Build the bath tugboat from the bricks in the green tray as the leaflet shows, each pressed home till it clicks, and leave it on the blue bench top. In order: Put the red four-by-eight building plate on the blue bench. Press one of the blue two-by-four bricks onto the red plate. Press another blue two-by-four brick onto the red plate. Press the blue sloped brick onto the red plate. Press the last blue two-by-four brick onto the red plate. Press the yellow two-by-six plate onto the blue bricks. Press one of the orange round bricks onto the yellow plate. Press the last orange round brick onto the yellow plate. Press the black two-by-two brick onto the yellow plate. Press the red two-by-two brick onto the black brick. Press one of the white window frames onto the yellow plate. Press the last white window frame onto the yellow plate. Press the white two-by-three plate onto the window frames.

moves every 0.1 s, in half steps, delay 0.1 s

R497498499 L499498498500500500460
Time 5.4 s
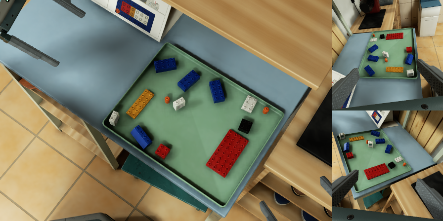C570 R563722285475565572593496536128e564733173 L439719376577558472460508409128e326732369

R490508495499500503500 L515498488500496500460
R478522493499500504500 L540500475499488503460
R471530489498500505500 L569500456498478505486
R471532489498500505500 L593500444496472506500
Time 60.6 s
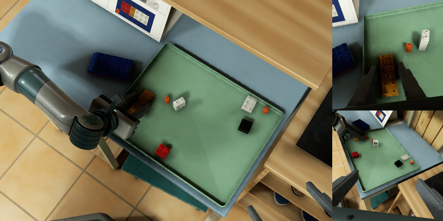C570 R557728283472565571593500536128e562736170 L478783362542571556580500439045e381745374

L497498499499500498460
L497498499499500498460
L497498499500500500460
L496498501500500500490
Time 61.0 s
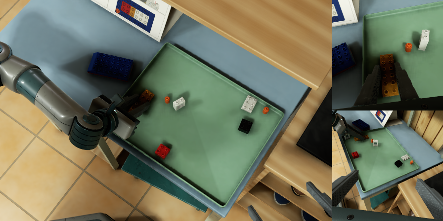C570 R557728283472565571593500536128e562736170 L478783362543571556580500439031e381745374

L498498501500500500490
L498498501500500500490
L497494499e500490506
L497476499500506500500
L498456501500512500500
L496442506500524500500
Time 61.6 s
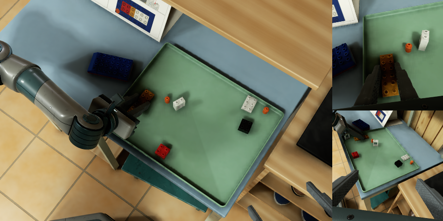C570 R557728283472565571593500536128e562736170 L478782362543571556579500439031e381743374

L491438512500534500500
L482444521500542500500
L475452532499546498500
L467466539499548498500
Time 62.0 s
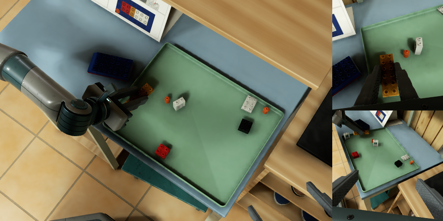C570 R557728283472565571593500536128e562736170 L477773364552571548568501426031e372735378

L465476544499548498500e362440500
L462486548499548498500e372438492
L460492548500548500500e383444486
L458496549500548500500e394450482
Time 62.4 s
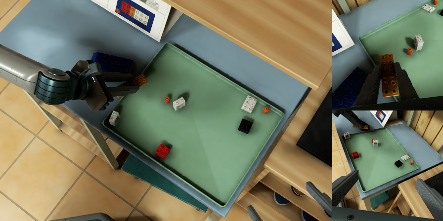C570 R557728283472565571593500536128e562736169 L472769371563571532545501410031e350724379

L458496549499546498500e410454481
L458498549499546498500
L458500549499546498500
L458504549500546500500
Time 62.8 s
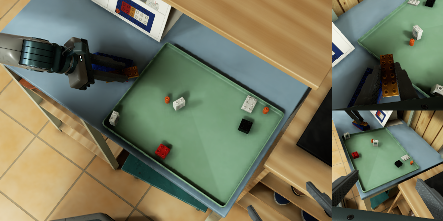C570 R557728283472565571593500536128e562736170 L465769379569571513518500402031e333716376

L458508549500546500500
L460516544500546500500
L466526535499544498500
L478532521501534497500
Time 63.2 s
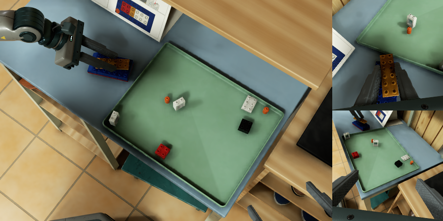C570 R557728283472565571593500536128e562736170 L458770387570571494492500400031e328713374

L487530507501522497500
L496520499502512499500
L497510497
hold
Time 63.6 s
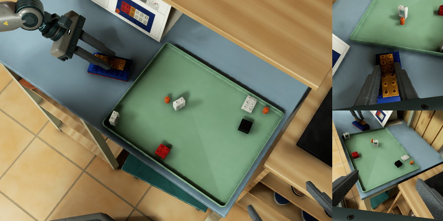C570 R557728283472565571593500536128e562736170 L455775390569571483476500403031e329716374

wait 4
L499498498
hold
hold
L499500498
L499502498
L499504498
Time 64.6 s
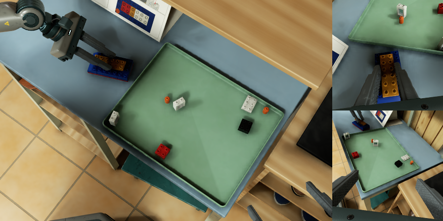C570 R557728283472565571593500536128e562736170 L455776390568571483475500403031e329717374

L499504498
L499504498
L497506499
hold
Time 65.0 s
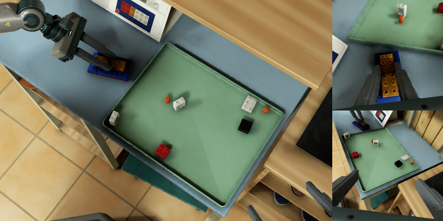C570 R557728283472565571593500536128e562736170 L455777390568571483475500403031e329717374

hold
L497498499
hold
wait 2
L499498498500500500510
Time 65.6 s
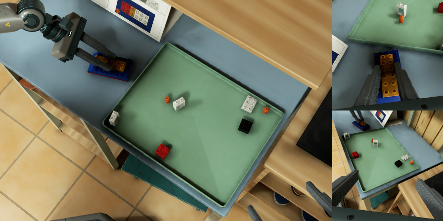C570 R557728283472565571593500536128e562736170 L455777390569571483475501403031e329717374

L499498498500500500506
hold
hold
hold
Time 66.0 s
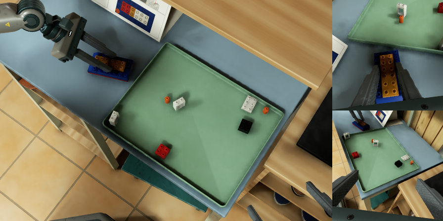C570 R557728283472565571593500536128e562736170 L455777390569571483475500403037e329717374

L497494499
L497488499
L497480499
L497476499
L499480498
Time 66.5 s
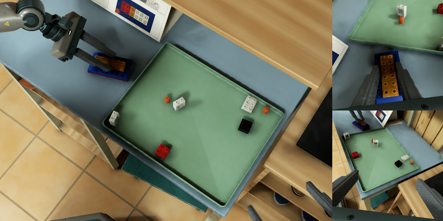C570 R557728283472565571593500536128e562736170 L455776390568571483475500403037e329717374

L500486500
hold
hold
hold
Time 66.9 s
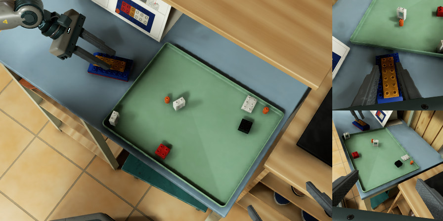C570 R557728283472565571593500536128e562736170 L455773390568571483475501403037e329716374

L497500499500500500470
L497504499
L497510499
L497514499
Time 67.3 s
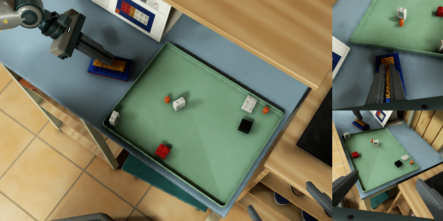C570 R557728283472565571593500536128e562736170 L455773390568571483475500403003e329716374

L497518499
L499522498
L499526498
L497534497499500503500
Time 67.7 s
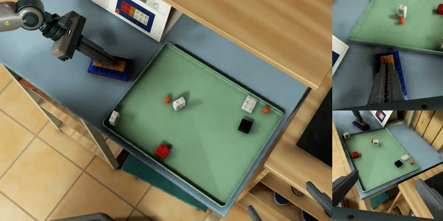C570 R557728283472565571593500536128e562736170 L455776390569570483475501403003e329717374

L497544499
L497550499498500507500
L497548499
L497544499501500508500
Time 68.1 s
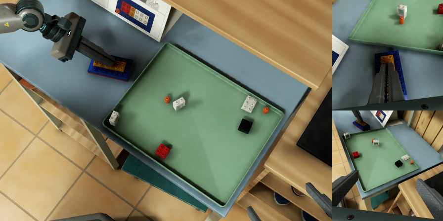C570 R557727283472565571593500536128e562736170 L455777390570569483475501403003e329718374

L497532499
L497518499500500506500
L497502499
L497488497499500504500
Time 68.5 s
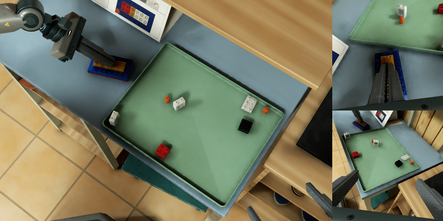C570 R557728283472565571593500536128e562736170 L455777390569570482475501403003e329718374

L497486499
hold
L497490497
hold
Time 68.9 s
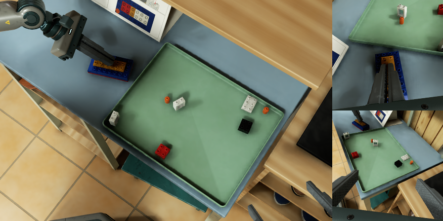C570 R558728283472565571593500536128e562736170 L455775390568571482475500403003e329717374

hold
hold
L511474496499496498526
L528452490499490498500
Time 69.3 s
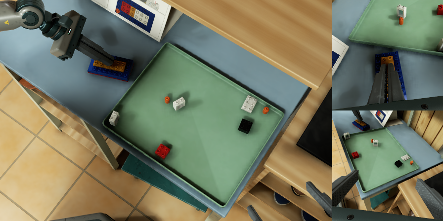C570 R557728283472565571593500536128e562736170 L455775390568571482475500403003e329717374

L561448480501482497500e538474518
L592460472501476497500
L614478464499474498500
L624490460499472498500
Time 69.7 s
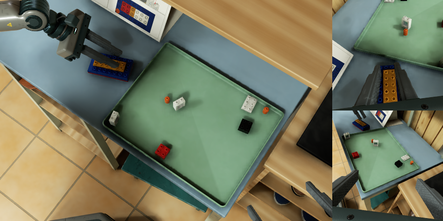C570 R557727283472565571593500536128e562736170 L464768388570571488483500401029e334713376

L626496460499472498500
L625498458501472496500
L624498460501472496500
L624498460501470496500
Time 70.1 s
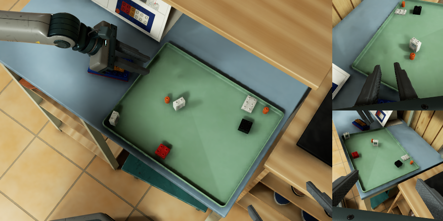C570 R557728283472565571593500536128e562736170 L485767381571570499499500400029e352714381

L624498460501470496500e639530502
L624498460501470497500e644530493
L625498462501470497500e648526486
L622498461501472497500
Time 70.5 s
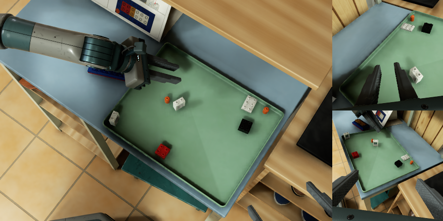C570 R557728283472565571593500536128e562736170 L506767375572569511516500401029e374719382

L622500461501472497500
L620500462501470497500
L620500462501470497500
L620498462503470497500e647516437
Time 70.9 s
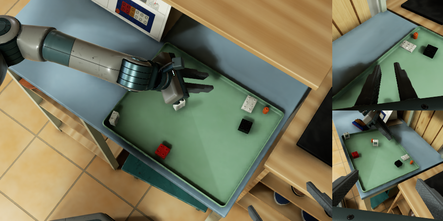C570 R557728283472565571593500536128e562736170 L528768368569568523532500405029e399723377

L620498462503472497500e647506429
L618500460501472497500
L614504462501472497500
L608508464501472497500
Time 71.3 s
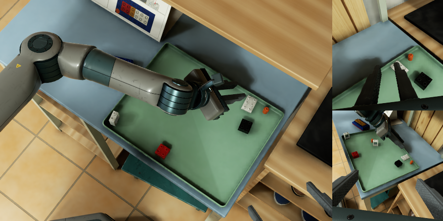C570 R558728283472565571593500536128e562736170 L549768362566567535547500412029e424725366

L593518469501476497500
L574526476501480497500
L545534484502484499500
L523536492502490499500
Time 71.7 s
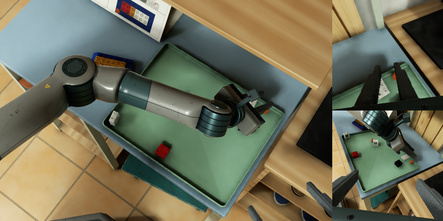C570 R558728283472565571593500536128e562736170 L567770356561566544559500419029e444726351

L506526498502494499500
hold
hold
hold
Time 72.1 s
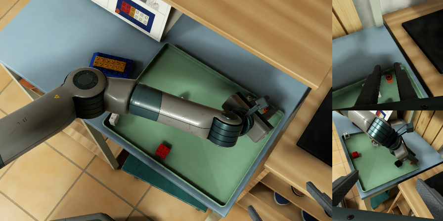C570 R557728283472565571593500536128e562736170 L570775355559566548563500422029e448729345

hold
L498498501
L498500501
L497514499e505492496
L497528497e505492496
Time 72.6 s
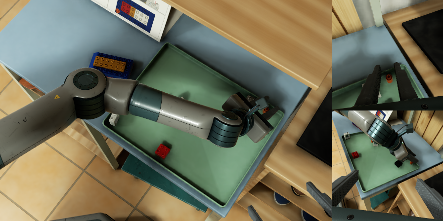C570 R557728283472565571593500536128e562736170 L570776355559566548563500422029e448729345

L495532498e505496496
L495530498e504504494
L496518499
L497508499
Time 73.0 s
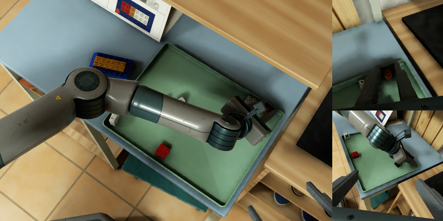C570 R557728283472565571593500536128e562736170 L570781355559565548563500423029e448728345

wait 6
L496496499
hold
hold
hold
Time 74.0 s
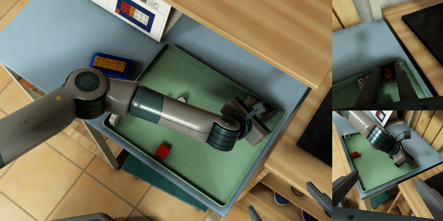C570 R557728283472565571593500536128e562736170 L570782355559566548563500422029e448729345

L496498501500500500471
hold
hold
hold
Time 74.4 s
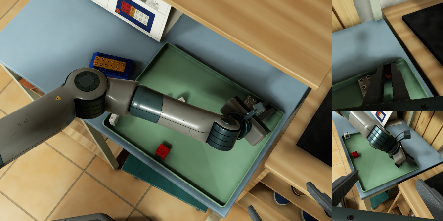C570 R557728283472565571593500536128e562736170 L570782355558566548563500422014e448729345

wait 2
L497492499
L497470499500502500500
L491444499500506500500
L468422505500516500500
L439416513500524500500
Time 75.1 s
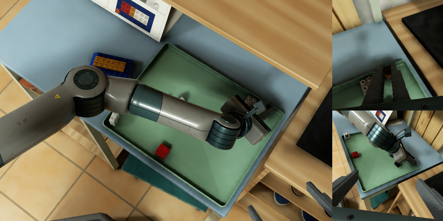C570 R558728283472565571593500536128e562736170 L569778355559566547562500422014e448727347

L405434525500530500500
L384458531500532500500
L370480535498532501500e355486600
L368492534498532501500e349486590
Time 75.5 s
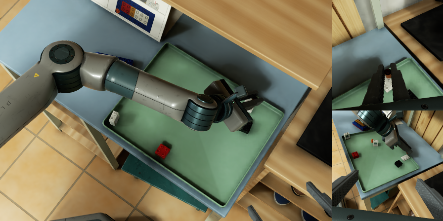C570 R557728283472565571593500536128e562736170 L557767358566565538550501413014e432721362

L365496533498532501500
L365500533498534501500
L363500534498534501500
L361500534498534501500e340476544
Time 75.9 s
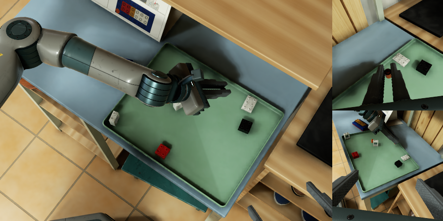C570 R557728283472565571593500536128e562736170 L535766364571565525533500406014e406719376

L361500532500534500500e340468533
L363500532500532500500e343460524
L363498532500532500500e348454514
L363498534498534501500
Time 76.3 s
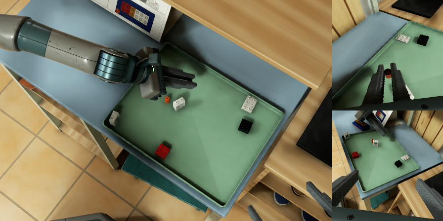C570 R557728283472565571593500536128e562736169 L512766370575565511514501401014e379715382

L361498534498534501500
L361500534498532501500
L365504533497532499500
L375508531499530498500
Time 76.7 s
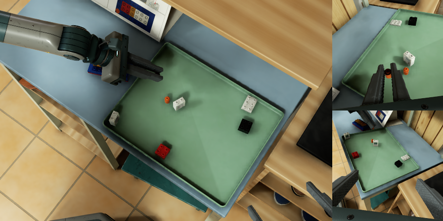C570 R557728283472565571593500536128e562736169 L489766375575566496495500400014e354708382

L395520527499526498500
L418530521500522500500
L448538510500516500500
L474536505500510500500
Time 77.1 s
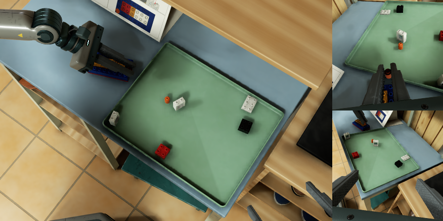C570 R557728283472565571593500536128e562736169 L470769380574565484479500402014e338709378

L489524500
L496512499
hold
hold
